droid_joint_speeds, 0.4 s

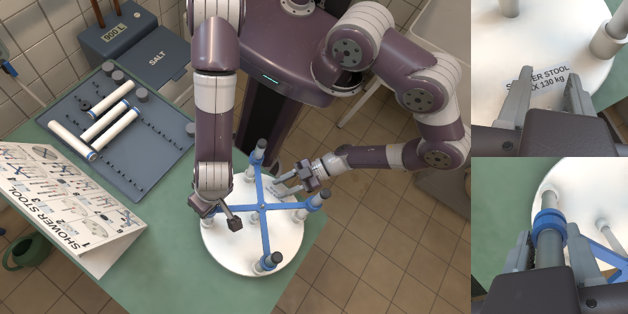R joints -40 51 33 54 0 42 137, 437 126 208, 0 0 -100, -99 12 0, 37. L joints 91 94 25 95 83 45 137, 216 237 46, 71 -47 -53, -55 -83 0, 36. Torso joints 935. Base. Camera 617 243 968, -39 -18 -90, -60 79 10

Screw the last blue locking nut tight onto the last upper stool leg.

[0.00, 0.01, -0.02, 0.00, 0.00, 0.03, 1.05, 1.00, 0.00, 0.00, 0.00, 0.00, 0.00, 0.00, 0.00, 0.61, 0.000, 0.000, 0.000, 0.000]
